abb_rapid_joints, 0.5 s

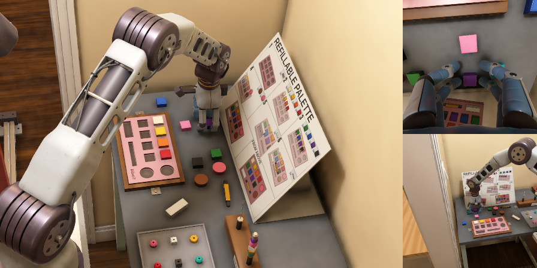R joints -46 56 80 0 43 -42, 744 477 21, 0 1 -100, 4 100 1, 36, tips 18 -26 146, 18 26 147, -18 26 147, -18 -26 147. Torso joints 416. Base. Camera 373 -773 1401, 19 65 -74, 98 -21 6
MoveAbsJ [-45.7,56.5,79.8,0.2,43.4,-41.9], vmax, fine, tool0;
g_MoveTo 35.6;
Set_thumb [18.4,-25.6,146.2];
Set_index [18.4,26.0,146.7];
Set_middle [-18.4,25.8,146.5];
Set_ring [-18.4,-25.6,146.5];
Set_torso [415.8];
Set_base [0.0,0.0,0.0];

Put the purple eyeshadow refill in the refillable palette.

MoveAbsJ [-45.6,56.8,79.7,0.2,43.1,-42.0], vmax, fine, tool0;
g_MoveTo 26.1;
Set_thumb [18.4,-21.6,146.2];
Set_index [18.4,20.9,146.7];
Set_middle [-18.4,20.8,146.5];
Set_ring [-18.4,-20.6,146.5];
Set_base [0.0,-0.1,0.0];
